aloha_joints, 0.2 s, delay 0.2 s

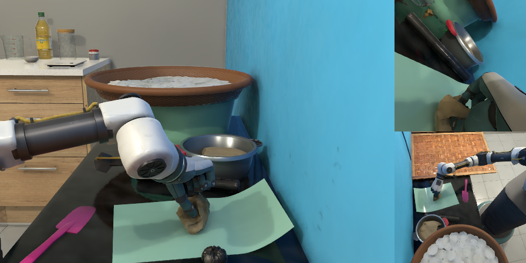R joints 17 48 82 83 -57 -64, 533 -446 45, 34 2 -94, 67 69 26, 8, tips 14 31 124, 15 63 126, 6 45 63, -10 43 56, -22 42 51. Torso joints 297. Camera 231 -1044 388, 44 85 -28, 89 -45 1
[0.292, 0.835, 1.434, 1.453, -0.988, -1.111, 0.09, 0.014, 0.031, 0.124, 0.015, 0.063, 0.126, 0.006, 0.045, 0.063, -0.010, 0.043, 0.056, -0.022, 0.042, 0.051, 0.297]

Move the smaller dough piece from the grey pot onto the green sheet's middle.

[0.296, 0.831, 1.426, 1.449, -0.993, -1.113, 0.18, 0.015, 0.020, 0.124, 0.015, 0.074, 0.126, 0.006, 0.045, 0.067, -0.010, 0.041, 0.062, -0.021, 0.041, 0.054, 0.297]
